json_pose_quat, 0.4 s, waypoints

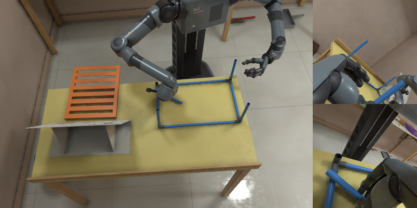R 388 -315 809, -6 -5 -100, -74 68 0, 7, tips 17 30 124, 24 54 125, 6 53 124, -13 42 57. L 421 116 903, -24 -97 1, -97 24 -1, 39, tips 17 -19 123, 26 -75 125, 6 -75 125, -13 -40 66. Base. Camera 1136 -540 2051, -50 10 -86, 30 95 -6
{"right": {"position": [0.388, -0.315, 0.809], "rotation": [0.036, 0.403, -0.915, 0.013], "gripper": 0.007, "thumb": [0.017, 0.030, 0.124], "index": [0.024, 0.054, 0.125], "middle": [0.006, 0.053, 0.124], "ring": [-0.013, 0.042, 0.057]}, "left": {"position": [0.421, 0.116, 0.903], "rotation": [0.556, 0.431, -0.557, 0.441], "gripper": 0.039, "thumb": [0.017, -0.019, 0.123], "index": [0.026, -0.075, 0.125], "middle": [0.006, -0.075, 0.125], "ring": [-0.013, -0.040, 0.066]}, "base": [0.000, 0.000, 0.000]}

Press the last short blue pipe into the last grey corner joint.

{"right": {"position": [0.388, -0.315, 0.806], "rotation": [0.037, 0.402, -0.915, 0.015], "gripper": 0.000, "thumb": [0.019, 0.048, 0.119], "index": [0.024, 0.047, 0.122], "middle": [0.006, 0.046, 0.121]}, "left": {"gripper": 0.040, "thumb": [0.017, -0.019, 0.124]}}
